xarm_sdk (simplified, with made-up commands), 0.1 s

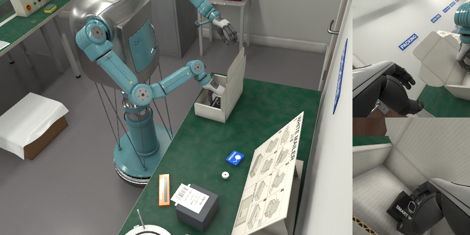R 510 -21 819, 1 0 -100, 100 -6 1, 51, tips 15 12 124, 21 78 125, 4 78 125. L 483 238 1001, 52 -25 -82, -68 46 -57, 39, tips 15 -20 124, 21 -74 125, 4 -73 126. Base. Camera 907 -1127 1880, -36 62 -69, 91 41 -10
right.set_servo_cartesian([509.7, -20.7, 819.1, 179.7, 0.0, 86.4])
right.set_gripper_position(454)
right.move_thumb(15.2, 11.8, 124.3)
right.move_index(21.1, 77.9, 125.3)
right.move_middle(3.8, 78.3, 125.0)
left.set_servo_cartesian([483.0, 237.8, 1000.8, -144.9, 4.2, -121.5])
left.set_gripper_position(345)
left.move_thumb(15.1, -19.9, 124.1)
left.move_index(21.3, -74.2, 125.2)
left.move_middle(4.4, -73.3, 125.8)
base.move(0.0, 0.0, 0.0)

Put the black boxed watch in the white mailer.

right.set_servo_cartesian([509.8, -20.9, 823.2, 179.7, 0.1, 86.4])
right.set_gripper_position(465)
right.move_thumb(15.1, 10.7, 124.3)
right.move_index(21.2, 78.9, 125.3)
right.move_middle(3.8, 79.4, 125.1)
left.set_servo_cartesian([483.0, 237.7, 1000.6, -144.9, 4.2, -121.5])
left.move_thumb(15.0, -20.0, 124.1)
left.move_index(21.3, -74.3, 125.2)
left.move_middle(4.5, -73.4, 125.7)
base.move(0.0, -0.1, 0.0)
